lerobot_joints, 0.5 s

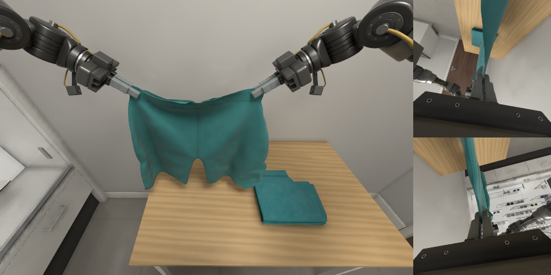R joints 106 42 -79 91 -60 41 72, 560 -139 567, 0 80 -59, -100 0 0, 4. L joints 114 49 -94 90 -54 50 69, 559 200 567, 0 -80 -60, 100 0 0, 4. Torso joints 875. Base. Head 0 42. Camera 134 0 778, 74 0 -67, 0 -100 0
{"right_j1.pos": 105.7, "right_j2.pos": 42.5, "right_j3.pos": -78.7, "right_j4.pos": 90.9, "right_j5.pos": -60.5, "right_j6.pos": 41.1, "right_j7.pos": 72.3, "right_grip.pos": 4, "left_j1.pos": 114.4, "left_j2.pos": 48.5, "left_j3.pos": -93.8, "left_j4.pos": 89.7, "left_j5.pos": -54.1, "left_j6.pos": 50.1, "left_j7.pos": 69.1, "left_grip.pos": 3, "t1.pos": 875.2, "forward.pos": 0.0, "left.pos": 0.0, "turn_left.pos": 0.0, "pan.pos": 0.0, "tilt.pos": 42.0}

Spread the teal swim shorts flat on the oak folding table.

{"right_j1.pos": 108.1, "right_j2.pos": 40.0, "right_j3.pos": -82.0, "right_j4.pos": 86.4, "right_j5.pos": -59.5, "right_j6.pos": 35.1, "right_j7.pos": 62.9, "right_grip.pos": 6, "left_j1.pos": 115.1, "left_j2.pos": 46.4, "left_j3.pos": -95.9, "left_j4.pos": 85.4, "left_j5.pos": -51.7, "left_j6.pos": 44.8, "left_j7.pos": 59.8, "left_grip.pos": 5, "t1.pos": 875.2, "forward.pos": 0.0, "left.pos": 0.0, "turn_left.pos": 0.0, "pan.pos": -0.1, "tilt.pos": 42.1}
